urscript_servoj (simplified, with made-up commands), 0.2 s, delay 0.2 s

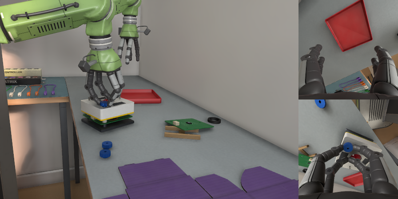R joints -37 -10 23 93 147 121 6, 364 64 91, 3 20 -98, -99 15 0, 19, tips 19 -17 146, 18 17 146, -18 5 145, -18 -6 146. L joints 49 -32 64 79 58 -146 100, 298 445 170, 0 0 -100, 0 -100 0, 126, tips 18 74 147, 18 -74 147, -18 -74 147, -18 74 147. Torso joints 782. Base. Camera 632 -545 270, -22 94 -26, 97 24 4
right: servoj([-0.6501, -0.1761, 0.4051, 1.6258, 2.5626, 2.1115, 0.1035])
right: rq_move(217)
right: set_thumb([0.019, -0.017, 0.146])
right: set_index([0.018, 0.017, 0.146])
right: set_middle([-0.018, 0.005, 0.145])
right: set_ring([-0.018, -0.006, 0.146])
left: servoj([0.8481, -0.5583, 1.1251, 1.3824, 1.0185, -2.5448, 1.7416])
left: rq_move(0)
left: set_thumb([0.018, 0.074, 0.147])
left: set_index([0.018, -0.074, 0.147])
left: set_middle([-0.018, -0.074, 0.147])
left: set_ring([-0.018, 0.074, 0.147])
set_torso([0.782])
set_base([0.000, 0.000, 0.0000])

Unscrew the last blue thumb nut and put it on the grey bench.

right: servoj([-0.6207, -0.1449, 0.5366, 1.4163, 2.4824, 2.3464, -1.0202])
right: rq_move(248)
right: set_thumb([0.019, -0.004, 0.141])
right: set_index([0.018, -0.001, 0.139])
right: set_middle([-0.018, -0.013, 0.137])
right: set_ring([-0.018, 0.012, 0.137])
set_base([0.000, 0.000, 0.0001])
